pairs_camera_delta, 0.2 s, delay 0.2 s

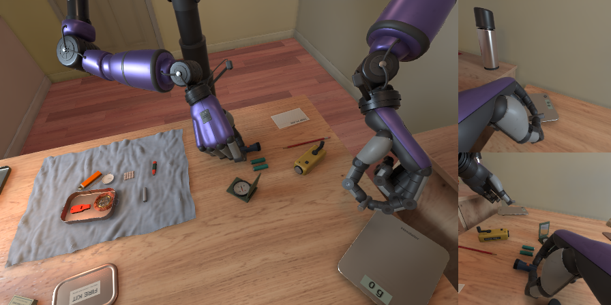R 51 -3 872, 52 52 68, 10 75 -65, 5, tips 29 59 195, 31 103 198, 11 79 109, -18 75 98, -39 73 89. L 341 129 589, -42 86 28, -73 -50 46, 0, tips 29 -64 196, 31 -97 198, 12 -78 110, -18 -75 98, -39 -73 89. Camera 672, -7 -64 -76

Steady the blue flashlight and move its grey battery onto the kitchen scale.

R: position x=+0 y=+0 z=+0 rotation rx=+0.1 ry=-0.1 rz=+0.0 grip=-5 thumb thumb_x=+1 thumb_y=+6 thumb_z=-2 index index_x=+1 index_y=-6 index_z=-2 middle middle_x=+0 middle_y=+0 middle_z=+0 ring ring_x=-1 ring_y=+0 ring_z=+0 little little_x=+1 little_y=+0 little_z=+0 | L: position x=+46 y=+79 z=-24 rotation rx=+3.7 ry=-0.9 rz=-9.6 grip=+1 thumb thumb_x=+1 thumb_y=-5 thumb_z=-2 index index_x=+1 index_y=+6 index_z=-2 middle middle_x=+0 middle_y=+0 middle_z=+0 ring ring_x=-1 ring_y=+0 ring_z=+0 little little_x=+1 little_y=+0 little_z=+0
